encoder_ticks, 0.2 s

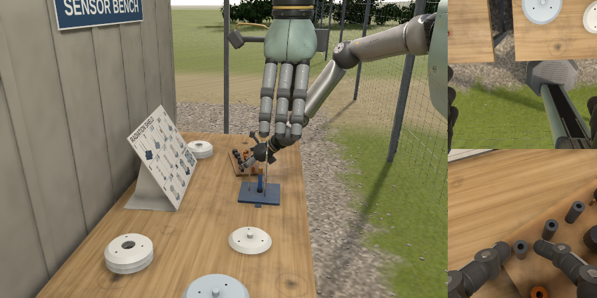R joints 72 45 -131 76 3 -34 -148, 673 -404 45, 73 -16 -66, -18 -98 5, 22, tips 0 -21 145, 23 102 130, 0 19 147, -23 102 129. L joints 156 51 -140 113 -84 36 -134, 448 352 496, 0 0 -100, 0 -100 0, 126, tips 0 76 145, 23 -74 147, 0 -74 147, -23 -74 147. Torso joints 939. Base. Camera 397 915 660, 25 -89 -38, -96 -27 0
2869,2559,553,2909,2078,1657,365,22,0,-21,145,23,102,130,0,19,147,-23,102,129,3829,2629,455,3333,1096,2460,527,126,0,76,145,23,-74,147,0,-74,147,-23,-74,147,939,0,0,2048

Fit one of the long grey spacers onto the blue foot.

2869,2558,554,2908,2078,1657,365,22,0,-20,145,23,102,129,0,18,147,-23,102,129,3828,2629,455,3333,1096,2460,526,126,0,76,145,23,-74,147,0,-74,147,-23,-74,147,939,0,0,2048
